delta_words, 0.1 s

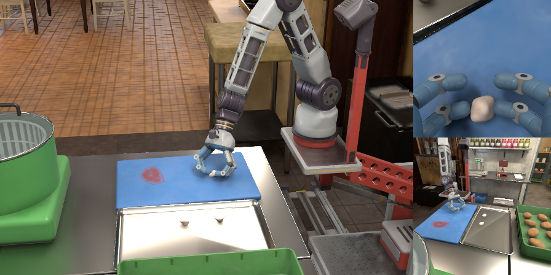R 11 845 1472, -25 81 -53, -90 0 43, 27, tips 18 -23 131, 18 20 131, -18 21 130, -18 -22 130. Camera 1776, 0 43 90, 100 1 0

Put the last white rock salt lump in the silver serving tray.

R right 0 close 13t500508500i500494500m500495501r500505500
